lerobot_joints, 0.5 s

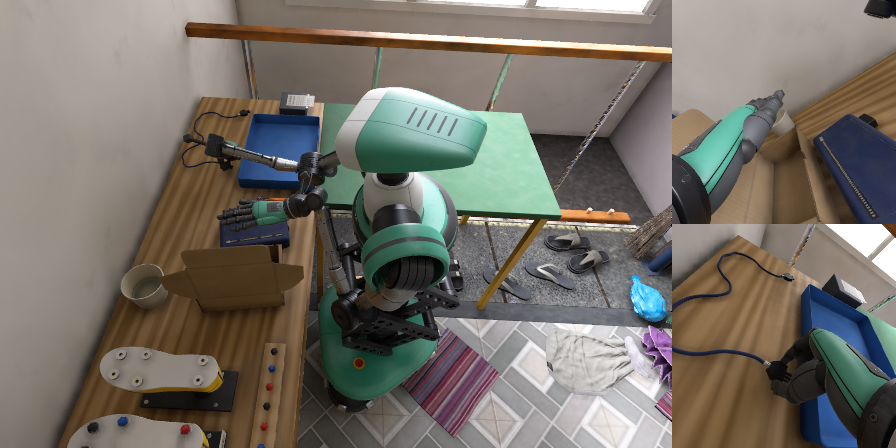R joints 43 20 -2 79 -23 -113 94, 549 -454 38, 13 -6 -99, -35 -94 1, 15, tips 15 26 125, 15 67 125, 6 45 62, -10 42 56, -22 42 51. L joints 25 -3 -56 130 -38 -99 37, 417 -51 167, 44 -1 -90, -90 1 -44, 28, tips 55 -104 74, 27 -140 101, 5 -153 102, -18 -145 98, -40 -121 88. Torso joints 219. Base. Camera 282 667 1094, -9 -61 -79, -99 10 3
{"right_j1.pos": 43.4, "right_j2.pos": 19.7, "right_j3.pos": -2.1, "right_j4.pos": 78.6, "right_j5.pos": -22.9, "right_j6.pos": -112.7, "right_j7.pos": 94.2, "right_grip.pos": 16, "right_thumb_x.pos": 14.8, "right_thumb_y.pos": 25.9, "right_thumb_z.pos": 124.6, "right_index_x.pos": 14.8, "right_index_y.pos": 67.0, "right_index_z.pos": 125.3, "right_middle_x.pos": 6.4, "right_middle_y.pos": 45.1, "right_middle_z.pos": 62.4, "right_ring_x.pos": -10.3, "right_ring_y.pos": 41.9, "right_ring_z.pos": 56.2, "right_little_x.pos": -21.8, "right_little_y.pos": 41.8, "right_little_z.pos": 51.0, "left_j1.pos": 25.4, "left_j2.pos": -3.0, "left_j3.pos": -56.4, "left_j4.pos": 130.2, "left_j5.pos": -38.5, "left_j6.pos": -99.0, "left_j7.pos": 37.3, "left_grip.pos": 29, "left_thumb_x.pos": 55.2, "left_thumb_y.pos": -103.9, "left_thumb_z.pos": 74.2, "left_index_x.pos": 26.6, "left_index_y.pos": -140.3, "left_index_z.pos": 100.9, "left_middle_x.pos": 4.8, "left_middle_y.pos": -153.2, "left_middle_z.pos": 102.1, "left_ring_x.pos": -17.6, "left_ring_y.pos": -144.7, "left_ring_z.pos": 97.7, "left_little_x.pos": -39.6, "left_little_y.pos": -120.9, "left_little_z.pos": 87.9, "t1.pos": 219.4, "forward.pos": 0.0, "left.pos": 0.0, "turn_left.pos": 0.0}

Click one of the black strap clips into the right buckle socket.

{"right_j1.pos": 44.3, "right_j2.pos": 1.9, "right_j3.pos": -0.8, "right_j4.pos": 78.5, "right_j5.pos": -41.4, "right_j6.pos": -115.2, "right_j7.pos": 103.4, "right_grip.pos": 0, "right_thumb_x.pos": 16.5, "right_thumb_y.pos": 46.4, "right_thumb_z.pos": 118.3, "right_index_x.pos": 18.2, "right_index_y.pos": 46.4, "right_index_z.pos": 118.9, "right_middle_x.pos": 6.4, "right_middle_y.pos": 44.7, "right_middle_z.pos": 62.6, "right_ring_x.pos": -10.1, "right_ring_y.pos": 41.7, "right_ring_z.pos": 56.3, "right_little_x.pos": -21.2, "right_little_y.pos": 41.0, "right_little_z.pos": 51.6, "left_j1.pos": 25.5, "left_j2.pos": -3.1, "left_j3.pos": -56.4, "left_j4.pos": 130.1, "left_j5.pos": -38.5, "left_j6.pos": -99.0, "left_j7.pos": 37.3, "left_grip.pos": 29, "left_thumb_x.pos": 55.1, "left_thumb_y.pos": -103.9, "left_thumb_z.pos": 74.2, "left_index_x.pos": 27.1, "left_index_y.pos": -143.3, "left_index_z.pos": 97.0, "left_middle_x.pos": 4.8, "left_middle_y.pos": -153.3, "left_middle_z.pos": 102.0, "left_ring_x.pos": -17.5, "left_ring_y.pos": -144.4, "left_ring_z.pos": 97.8, "left_little_x.pos": -39.6, "left_little_y.pos": -119.9, "left_little_z.pos": 87.8, "t1.pos": 219.4, "forward.pos": 0.1, "left.pos": 0.0, "turn_left.pos": 0.0}
